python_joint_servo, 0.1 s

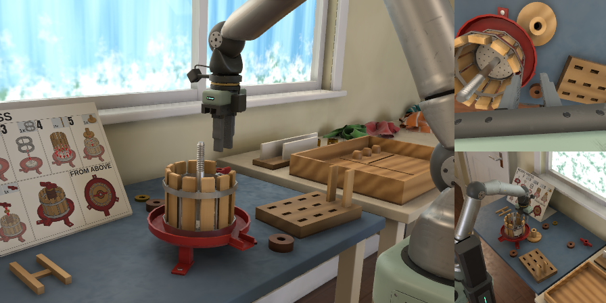R joints 92 21 7 102 -3 56 -6, 74 -493 208, 0 0 -100, -97 -23 0, 29. Torso joints 490. Base. Camera 787 207 434, -70 -67 -23, -70 71 3
arm.servo_j([1.600, 0.375, 0.122, 1.787, -0.054, 0.981, -0.113])
arm.gripper.move(0.029)
torso.move(0.490)
base.move(0.000, 0.000, 0.000)

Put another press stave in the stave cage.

arm.servo_j([1.629, 0.336, 0.038, 1.840, -0.016, 0.964, 0.048])
